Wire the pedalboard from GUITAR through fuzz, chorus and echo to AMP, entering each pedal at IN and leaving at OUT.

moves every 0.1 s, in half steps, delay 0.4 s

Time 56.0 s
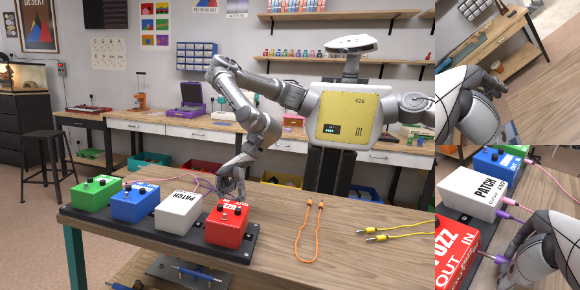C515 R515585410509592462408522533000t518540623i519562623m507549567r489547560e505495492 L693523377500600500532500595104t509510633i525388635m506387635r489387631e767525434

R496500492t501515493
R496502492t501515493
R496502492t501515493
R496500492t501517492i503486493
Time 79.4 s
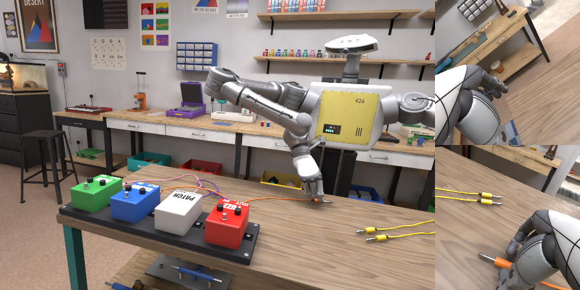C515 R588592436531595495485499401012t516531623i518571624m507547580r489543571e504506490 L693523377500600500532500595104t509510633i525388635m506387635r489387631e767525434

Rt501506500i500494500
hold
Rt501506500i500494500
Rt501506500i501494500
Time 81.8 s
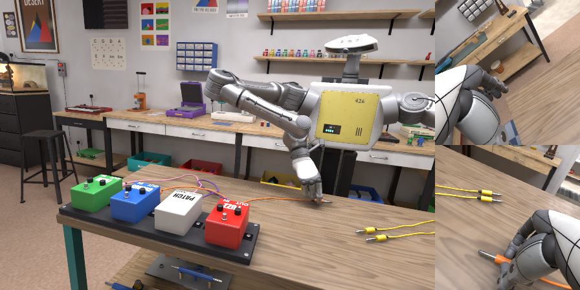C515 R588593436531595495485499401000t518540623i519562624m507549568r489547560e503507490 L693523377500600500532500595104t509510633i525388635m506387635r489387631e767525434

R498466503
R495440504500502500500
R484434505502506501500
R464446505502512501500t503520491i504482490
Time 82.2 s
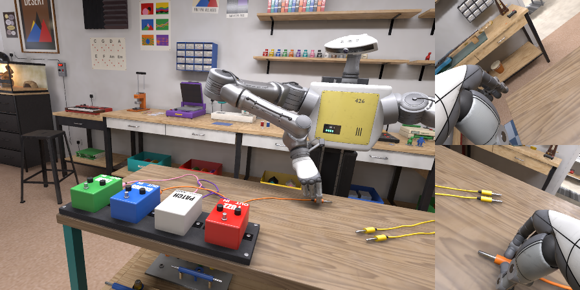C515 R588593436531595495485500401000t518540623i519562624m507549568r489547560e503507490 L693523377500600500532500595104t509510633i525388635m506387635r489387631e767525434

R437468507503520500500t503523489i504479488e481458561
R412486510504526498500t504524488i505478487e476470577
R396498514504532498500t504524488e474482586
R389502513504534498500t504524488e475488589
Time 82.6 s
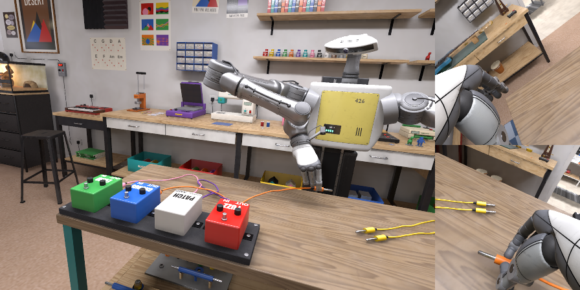C515 R586581436530595494481500402000t518540623i519562624m507549568r489547560e503499494 L693523377500600500532500595104t509510633i525388635m506387635r489387631e767525434

R386502514504536498500t504524487e483490585
R386502514506536499500t504524487
R387502512504536501500t504525487i505477486
R387502512503536500500t504525487
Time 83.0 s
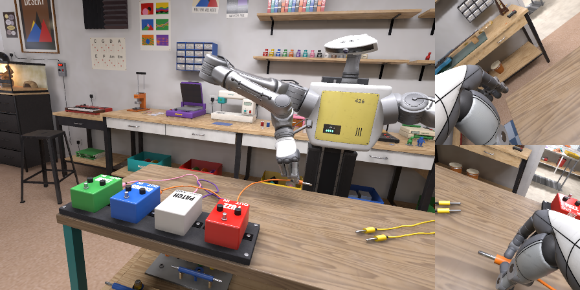C515 R567578438530595490462503408000t518540623i519562624m507549568r489547560e498493509 L693523377500600500533500595104t509510633i525388635m506387635r489387631e767525434

R386502514504536498500t504527486i505476485
R386500514502536497500t503522489i504480489m500500499r500500499
R387500512502536497500t503517492i503485492e502492544
R387502512504536498500t502516493i502486493
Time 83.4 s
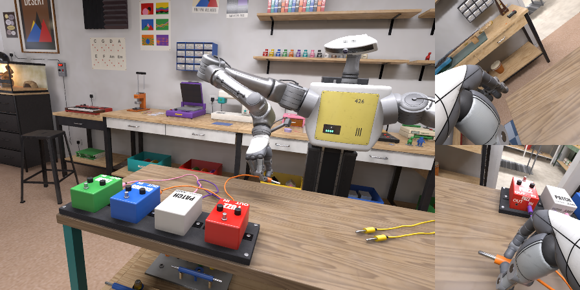C515 R542578440528595486439506421000t518540623i519562624m507549568r489547560e494492527 L693523377500600500532500595104t509510633i525388635m506387635r489387631e767525434

R387502512504536498500t502517492i502484492
R387502512502536497500t503517492r500500501
R387500512501536498500t503519491i504483491m500500501
R387500512501536498500t503519491
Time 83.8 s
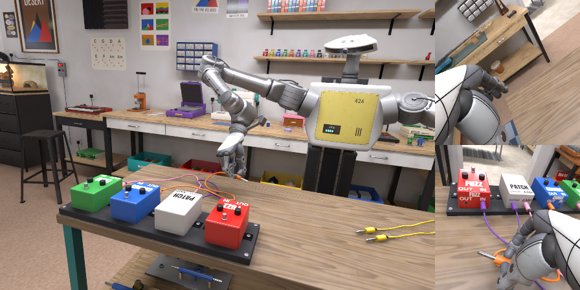C515 R518578442527594481421510440000t518540623i520562624m507549567r489547559e494492539 L693523377500600500532500595104t509510633i525388635m506387635r489387631e767525434

R387500512502536497500t503521490i504481490
R387500512501536496500t503522489i504480489
R387500512500536497500t504525486i505477486e498502489
R389500513500536497500t504528485i505475484e499500482
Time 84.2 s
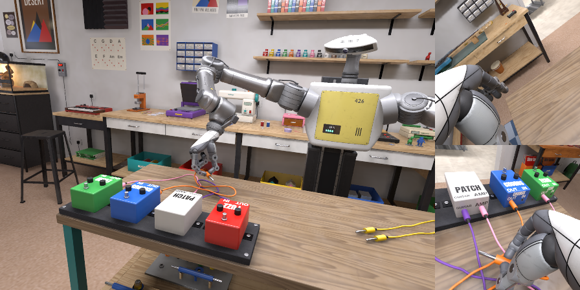C515 R494578444523594476408513463000t518540623i519562624m507549567r489547560e494492545 L692523377500600500532500595104t509510633i525388635m506387635r489387631e767525434

R390500512500536497500t505530482i506472481
R389500511500536497500t505532481i506471480
R389500511500536497500t505532481
R390500512500536497500t505532481
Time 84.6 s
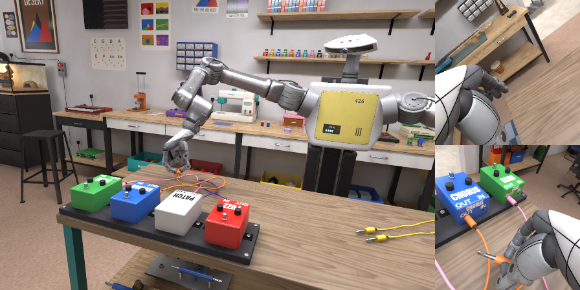C515 R469578447520594471402517488000t518540623i519562624m507549568r489547560e494493545 L692523377500600500532500595104t509510633i525388635m506387635r489387631e767525434

R399502511498534499500t505531481
R413502509498530499500t505531481
R433512499500522500500t505531481
R454528485500514500500t505532481
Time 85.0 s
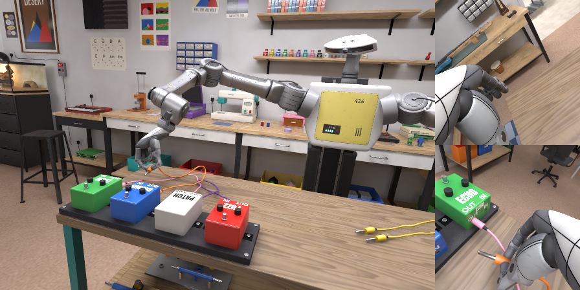C515 R445578449515593467403521514000t518541623i519562624m507549568r489547560e493495539 L692523377500600500532500595104t509510633i525388635m506387635r489387631e767525434

R474538475t505532481
R489532479500502503500t505531481
R497520488t505531481
Rt505530483i506473482
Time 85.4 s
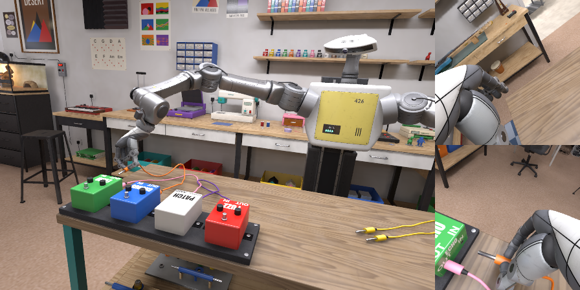C515 R427579449510593464408523532000t518541623i519562624m507549568r489547560e492501531 L692523378500600500532500595104t509510633i525388635m506387635r489387631e767525434

Rt504525487i505478487m500500499r500500499
Rt503519491i503483491m500500498r500501498
Rt503516492i503486493r500501499
Rt503516492m500499500
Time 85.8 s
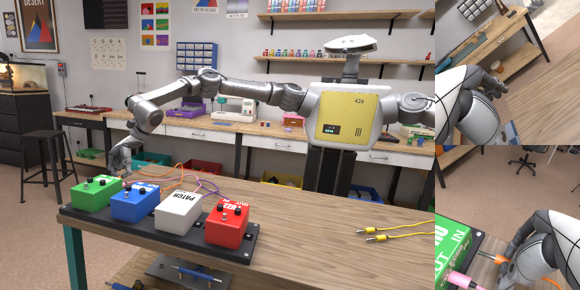C515 R424585445509593464409522534000t518541623i519562624m507549568r489547560e492506523 L692523377500600500532500595104t509510633i525388635m506387635r489387631e767525434

R503500500m500500501r500499501
R504498498
R506498499
hold
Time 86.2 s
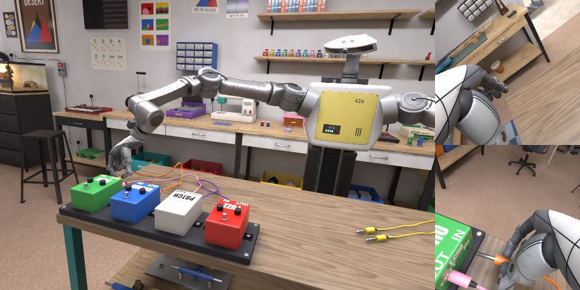C515 R424585445509593464408522534000t518541623i521562624m507549566r489548559e492506523 L692523377500600500532500595104t509510633i525388635m506387635r489387631e767525434

hold
R502500501
hold
hold
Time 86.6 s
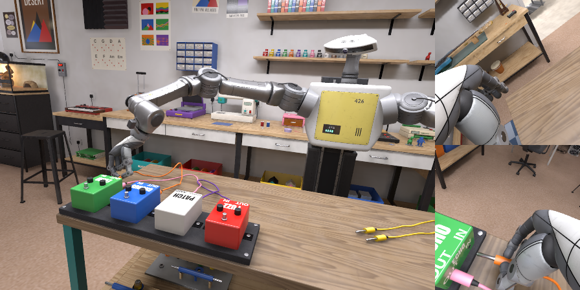C515 R424585445509593464408522534000t518540623i520562624m507549567r489547560e492506523 L692523377500600500532500595104t509510633i525388635m506387635r489387631e767525434

R501500498497504500500
R499500494497506500500
R498502493497506500500
R498502493497506500500
R496500495497508500500
R499500494497508500500
R500500493
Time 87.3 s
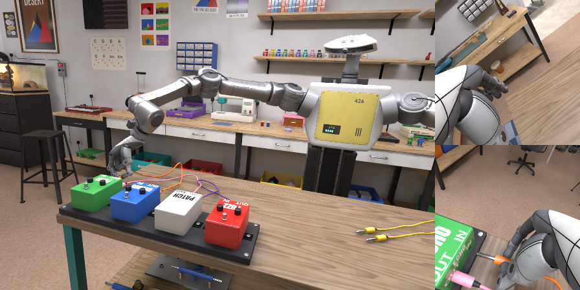C515 R424585444508592463409522535000t518540623i520562624m507549567r489547560e492507522 L692523377500600500532500595104t509510633i525388635m506387635r489387631e767525434

R499500492
R499500492
R499500492
R499500492
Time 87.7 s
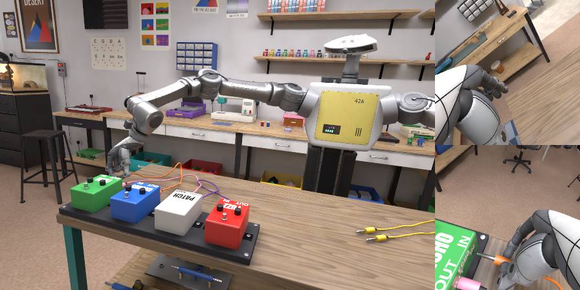C515 R423585442506592460411523540000t518540623i520563624m507549567r489547560e492507520 L692523377500600500532500595104t509510633i525388635m506387635r489387631e767525434

R499500492
R499500492
R499500492
R497498490
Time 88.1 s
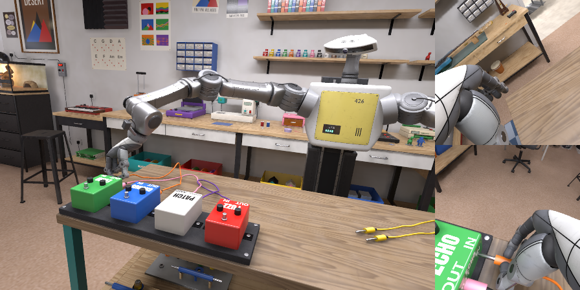C515 R423585440506592460411523540000t518540623i520562624m507549567r489547560e493509517 L692523377500600500532500595104t509510633i525388635m506387635r489387631e767525434

R498500489t505519491i502483491
R498500486t505522489i503480489
R498502486t506525487i504477486
R497502488t506528485i505475484
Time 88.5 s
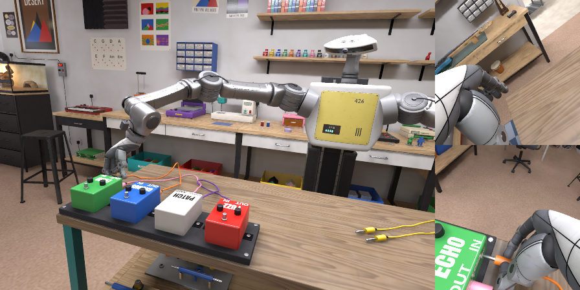C515 R422585439506592461411523540000t518540623i520562624m507549567r489547560e493510515 L692523377500600500532500595104t509510633i525388635m506387635r489387631e767525434

R497500488t506531483i506473482
R498500486t507532481i507472480
R496502482
R496502479t504532482i507471479
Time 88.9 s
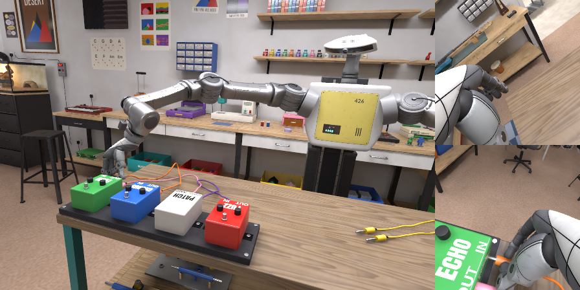C515 R421585437506592460411523540000t518540623i519562624m507549567r489547560e494511513 L692523377500600500532500595104t509510633i525388635m506387635r489387631e767525434

R496502479t504532483
R496502479t504532482
R496500479t504532482
Rt504532482
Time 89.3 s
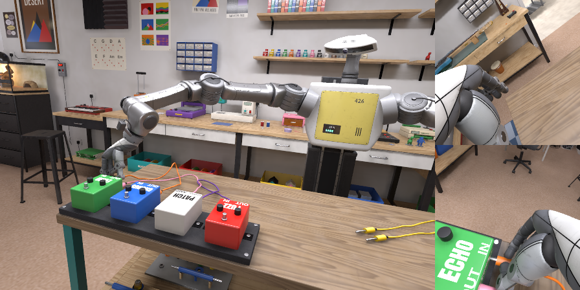C515 R421585436506592461411523540000t518540623i519562624m507549567r489547560e494513510 L693523378500600500533500595104t509510633i525388635m506387635r489387631e767525434

R499500494t504532482
Rt504532482
Rt504532482
Rt504532482
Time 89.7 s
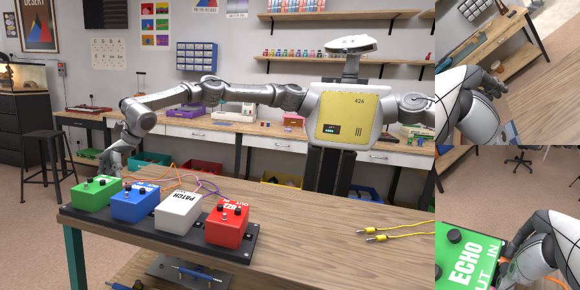C515 R420585433506592460411523540000t518540623i519562624m507549567r489547560e495514507 L693523377500600500532500595104t509510633i525388635m506387635r489387631e767525434

Rt504532482
R501500498t504532482
R503500502t504532482
R505500506t503525488i505477486
Rt501509497i502491496
Rt500499500i500499500
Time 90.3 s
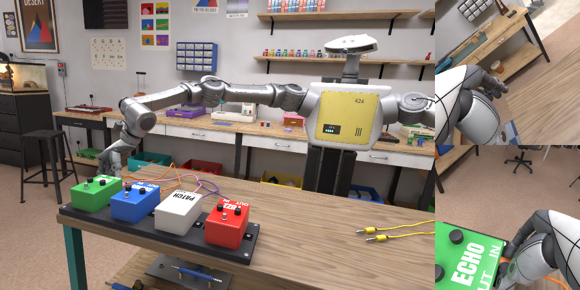C515 R420585432506592460411523540000t518540623i519562624m507549567r489547560e495514507 L693523378500600500532500595104t509510633i525388635m506387635r489387631e767525434

R504500505i500501500
Rt500499500
Rt500499500i500501500
Rt499496500i499503500
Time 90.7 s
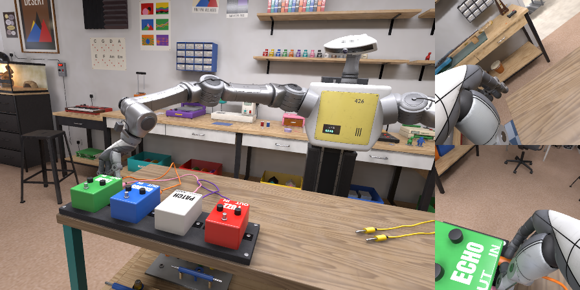C515 R420585433506591460411523540000t518540623i519562624m507549567r489547560e495513508 L692523377500600500532500595104t509510633i525388635m506387635r489387631e767525434

Rt499492499i499507499m500499504r500499503
Rt499494499m500499506r500499505
Rt500498499i500502499m500499506r500499507
R502498501i500499500m500500507r500499506
R502490501t500501500m500500506r500499505
